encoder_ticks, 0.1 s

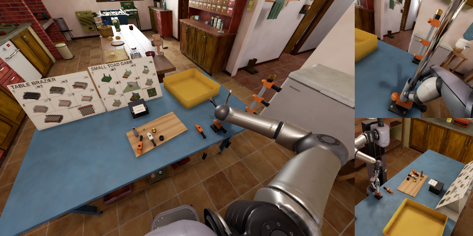R joints 99 75 66 106 -139 -77 140, 520 -399 134, 47 2 -88, 3 -100 0, 9, tips 13 24 104, 13 53 105, 5 38 52, -8 36 47. Torso joints 827. Base. Head -15 49. Camera 126 -23 657, 64 -17 -75, -26 -97 0
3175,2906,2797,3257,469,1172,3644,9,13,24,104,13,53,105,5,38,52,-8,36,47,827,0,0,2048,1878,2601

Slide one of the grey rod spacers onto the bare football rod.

3171,2904,2794,3255,466,1176,3649,0,14,35,101,14,43,102,5,38,52,-8,36,47,827,0,0,2048,1878,2601
